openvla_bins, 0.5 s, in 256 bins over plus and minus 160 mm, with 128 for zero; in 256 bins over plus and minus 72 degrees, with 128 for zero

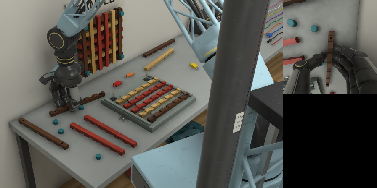R -264 34 1390, -5 81 59, -63 -48 61, 20, tips 0 -23 176, 30 20 178, 0 20 178, -30 20 178. Camera 1676, 2 -83 -56

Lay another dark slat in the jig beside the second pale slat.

128 128 128 128 128 128 0 128 132 128 128 126 127 128 123 128 128 124 128
